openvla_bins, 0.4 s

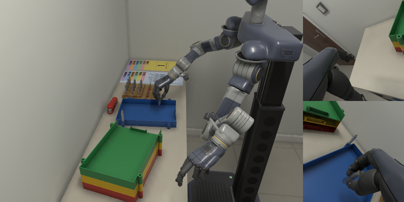R 47 -16 1468, -17 88 45, -92 3 -40, 5, tips 15 35 124, 24 54 125, 6 57 125, -10 43 56, -22 42 51. L 139 250 840, -15 89 44, 86 -10 50, 96, tips 15 12 123, 24 -103 125, 6 -106 125, -10 -40 66, -21 -39 59. Base. Camera 868, 0 -86 -52

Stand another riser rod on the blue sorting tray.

157 169 74 129 103 113 0 128 128 128 128 128 128 128 128 128 128 128 128 128 128 128 128 128 128 128 128 128 255 128 128 128 128 128 128 128 128 128 128 128 128 128 128 128 128 128 128
